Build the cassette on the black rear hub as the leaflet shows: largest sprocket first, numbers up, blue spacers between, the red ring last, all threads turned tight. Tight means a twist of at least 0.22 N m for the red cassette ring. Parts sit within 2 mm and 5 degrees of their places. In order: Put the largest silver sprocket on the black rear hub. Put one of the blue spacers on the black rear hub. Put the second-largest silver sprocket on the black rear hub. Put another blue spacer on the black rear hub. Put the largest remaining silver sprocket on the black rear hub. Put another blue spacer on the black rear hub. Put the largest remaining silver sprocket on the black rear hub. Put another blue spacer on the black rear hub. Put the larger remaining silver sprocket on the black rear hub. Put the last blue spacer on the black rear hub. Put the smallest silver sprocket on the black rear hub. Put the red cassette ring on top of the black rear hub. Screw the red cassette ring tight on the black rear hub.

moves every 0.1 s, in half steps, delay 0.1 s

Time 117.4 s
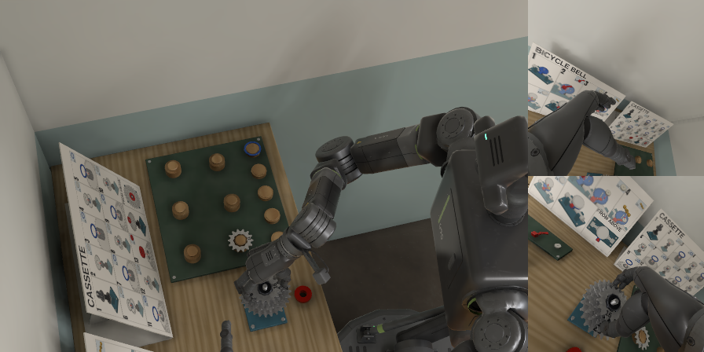C558 R503890421499600497405498468076t515501624i524592625m506592625r490541564l478539558e548878493 L474818362465534587579461547096t515512623i521394624m504394625r487393622l472396602e553860315

hold
Rr500499501
Rr500499501l501500501
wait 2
R500492498
R500484498
R501476496
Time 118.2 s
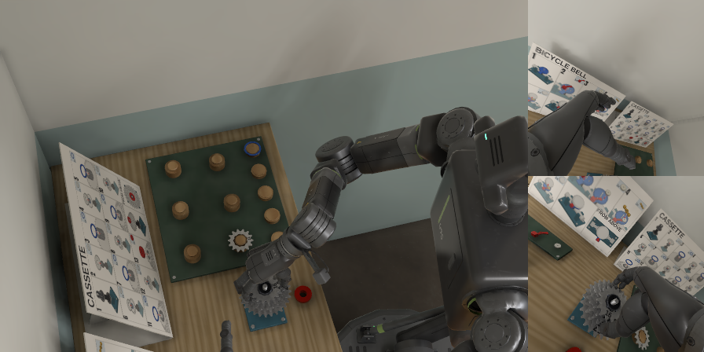C558 R503889421499600497405498468076t515501624i524592625m506592625r490540566l479539560e548878493 L474818362465534587579461547096t515512623i521394624m504394625r487393622l472396602e553860315

R502472500t500504500i500496500m500497500
R501466522t500507500i500494500m500492500
R498462550502502500500i500494500m500490500
R495472582502506500500t500506500i500494500m500495500
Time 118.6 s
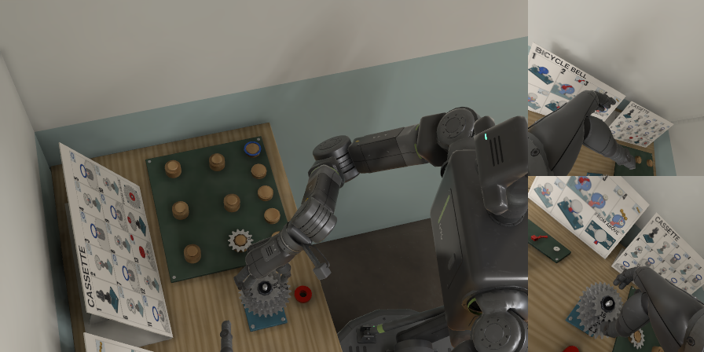C558 R503883423499600497405498468066t515506624i524588625m506587625r490540566l479539560e546875495 L474818362465534588579461547096t515512623i521394624m504394625r487393622l472396602e553860315

R496488603500512500500t500501500i500499500m500500499
R497506615500514500500t500504500i500498500m500499499r500500499l500500499
R497514615502516500500i500497500m500498500r499500500l499500500
R495520615502518498500i500498500m500499500l500500499
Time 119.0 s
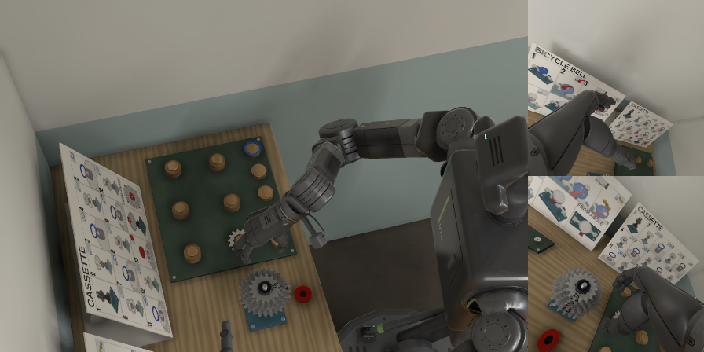C558 R502881440499600497403498474060t515509624i524585625m506584625r490540566l479539559e551874507 L474818362465534588579461547096t515512623i521394624m504394625r487393622l472396602e553860315

R495524613502520498500t500503500i500498500m500499500r500500499e579486605
R493530612502522500500r500500501l501500500e585482602
R495534611502522500500i500498500m500499500r500500499l500500499
R495536611502522500500t500499500i500499500r500500501l500500501
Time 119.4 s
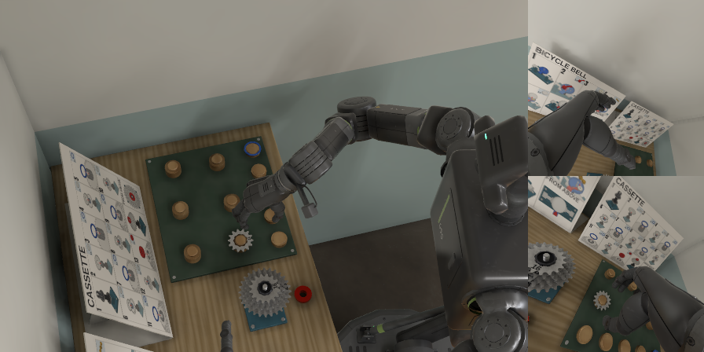C558 R500885462499600498401498486054t515513624i524582625m506582625r490540565l479539559e562873523 L474818362465534588579461547096t515512623i521394624m504394625r487393622l472396602e553860315

R495536613502522500500
R493534612502522500500
R493534612502522500500
R495534613502520500500
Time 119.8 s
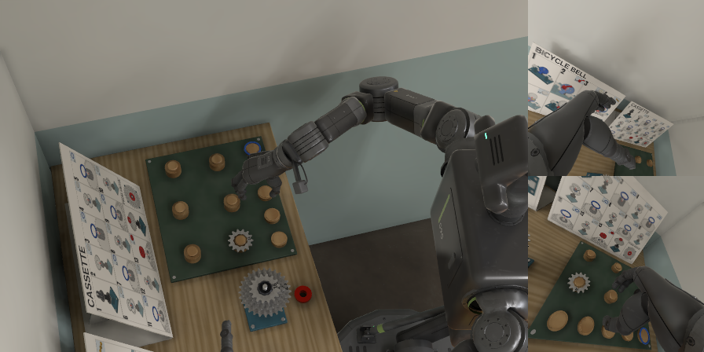C558 R499892487498600499400498502054t515513624i524581625m506581625r490540566l479539560e578868537 L474818362465534588579461547096t515512623i521394624m504394625r487393622l472396602e553860315

R495536611502518500500
R495536611502516500500
R494534608502516500500
R494534604500512500500
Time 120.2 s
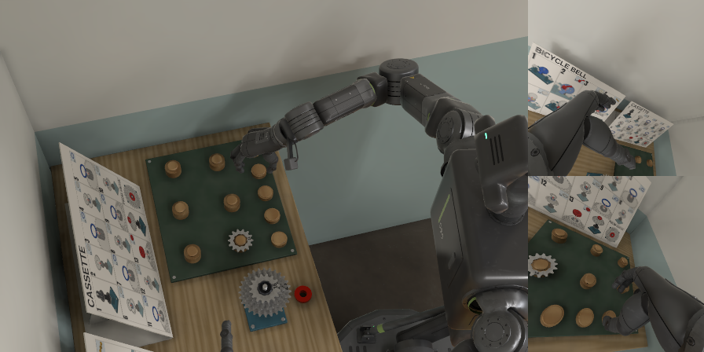C558 R497898506498600500401498513054t515512624i524581625m506581625r490540566l479539560e587864543 L474818362465534588579461547096t515512623i521394624m504394625r487393622l472396602e553860315

R496532592500510500500
R498530579
R499528562
R499524544
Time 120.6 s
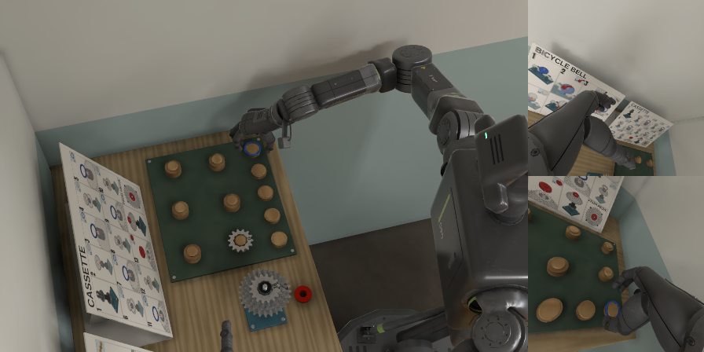C558 R496904524498600500402498519054t515512624i524581625m506581625r490540566l479539560e593858548 L474818362465534587579461547096t515512623i521394624m504394625r487393622l472396602e553860315

R500520528
R500512512
hold
hold
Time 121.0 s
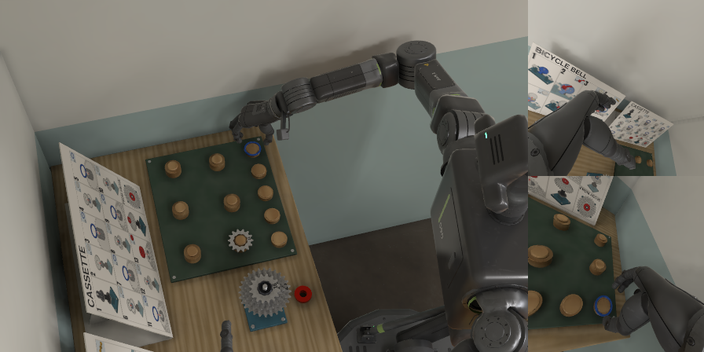C558 R496908532498600500402498520054t515512624i524581625m506581625r490540566l479539560e595856549 L474818362465534587579461547096t515512623i521394624m504394625r487393622l472396602e553860314

hold
hold
hold
R503502494
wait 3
R501516494
R501530492
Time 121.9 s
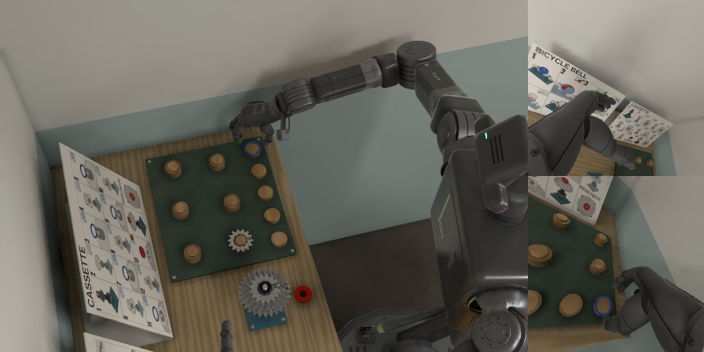C558 R496908532498600500402498520054t515512624i524581625m506581625r490540566l479539560e595856549 L474818362465534587579461547096t515512623i521394624m504394625r487393622l472396602e553860314

R501542492
R501540494
R501534496
R503526496
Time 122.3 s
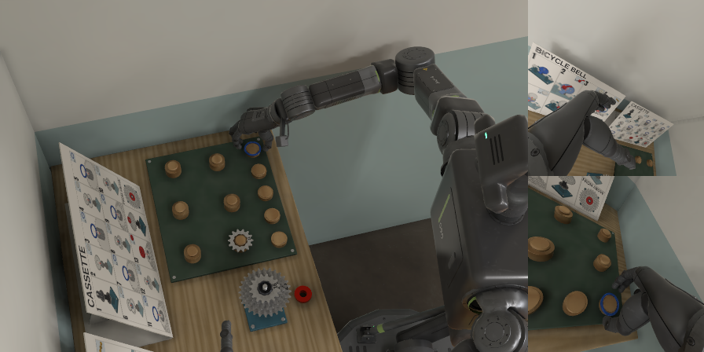C558 R495916531498600500402498519054t515512624i524581625m506581625r490540566l479539560e595861547 L474818362465534587579461547096t515512623i521394624m504394625r487393622l472396602e553860314

R503514496
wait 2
Rt500503500i500497500m500498500
Rt500505500i500495500m500496500
Ri500495500m500496500
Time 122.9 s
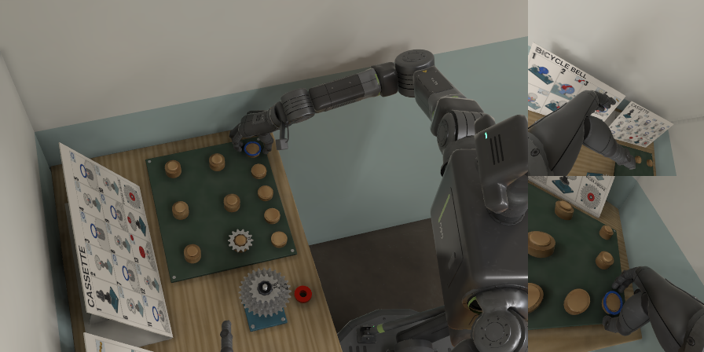C558 R495917531498600500402498520051t515514624i524579625m506580625r490540566l479539560e596861547 L474818362465534587579461547096t515512623i521394624m504394625r487393622l472396602e553860314

Rt500504500i500495500m500496500
Rt500504500i500496500m500496500
Rm500496500
Rt500502500i500499500m500500501r500500499l500500499
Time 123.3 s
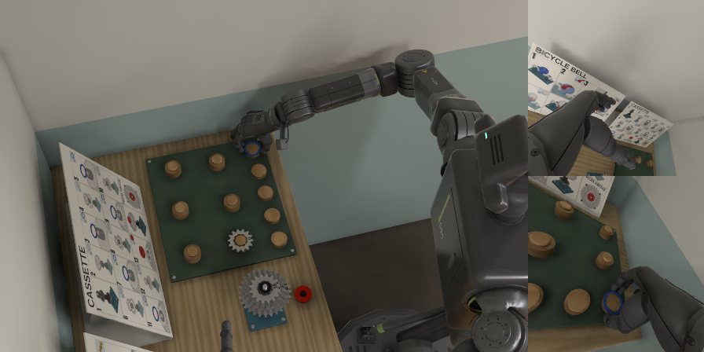C558 R495917531498600500402498520041t515518624i524574625m506575625r490540566l479539560e596861547 L474818362465534587579461547096t515512623i521394624m504394625r487393622l472396602e553860314

Rm500501500r500501498l500500498
Rt500503500i500499500m500499500
Rr500501498l501501498
Ri500498500r500500498
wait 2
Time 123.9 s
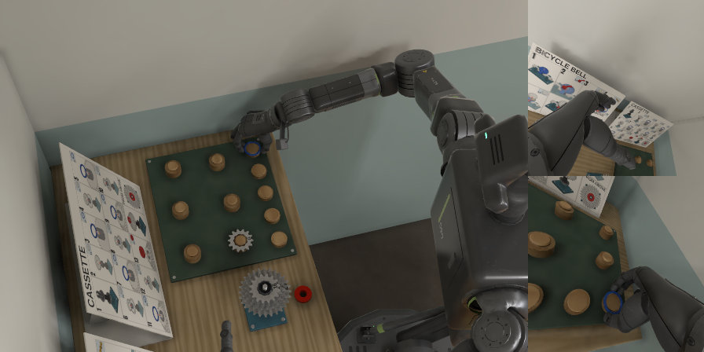C558 R495917531498600500402498520041t515519624i524574625m506575625r490541563l479540557e596861547 L474818362465534587579461547096t515512623i521394624m504394625r487393622l472396602e553860314

R503494496
R503484494
R502468490
R502458484500498498500
R503450464500496498500
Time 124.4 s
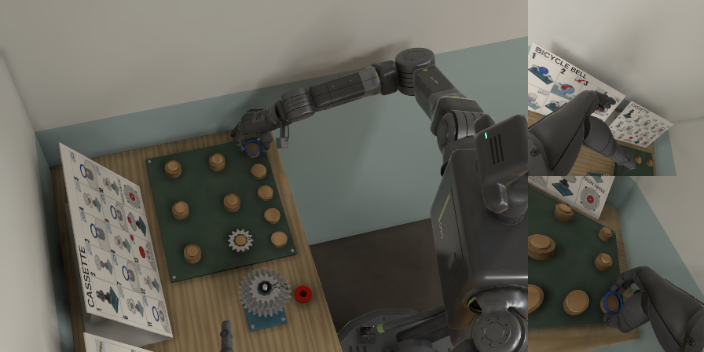C558 R496913531498600500402498520041t515519624i524573625m506575625r490541563l479540557e595859548 L474818362465534587579461547096t515512623i521394624m504394625r487393622l472396602e553860314

R505448442500492500500
R507452414500486500500
R508460396500480500500
R508466384498474498500
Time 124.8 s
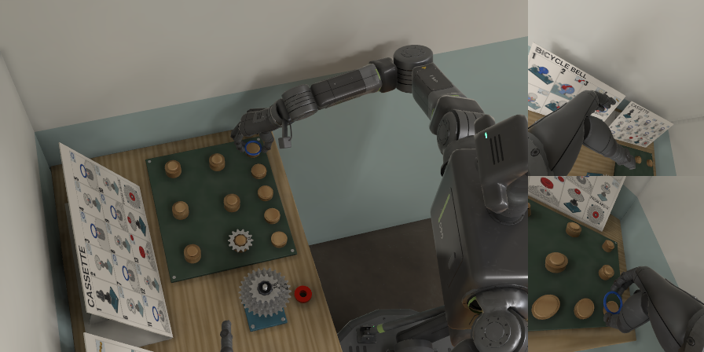C558 R496904520499600501401498514041t515519624i524573625m506575625r490541563l479540557e592860547 L474818362465534587579461547096t515512623i521394624m504394625r487393622l472396602e553860314

R509468378498472498500
R509466378498470500500
R509466378498468500500
R510468380498466500500
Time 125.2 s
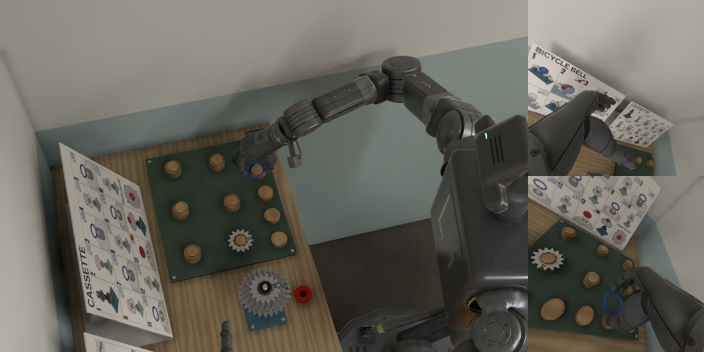C558 R498898501499600500400499498041t515519624i524573625m506575625r490541563l479540557e586864543 L474818362465534587579461547096t515512623i521394624m504394625r487393622l472396602e553860315

R510468380498466498500
R510468380498466500500
R508466380498466500500
R508468380500466500500
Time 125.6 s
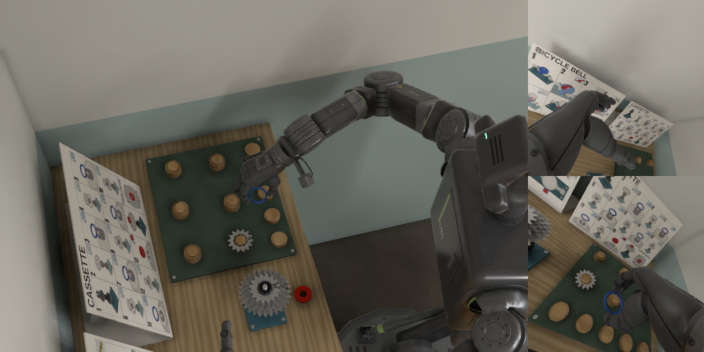C558 R500891476499600499404499473041t515519624i524573625m506575625r490541563l479540557e572870533 L474818362465534587579461547096t515512623i521394624m504394625r487393622l472396602e553860315

R508468380500468500500t501503500
R510470380498470500500
R510472380498474498500
R511478378498478498500
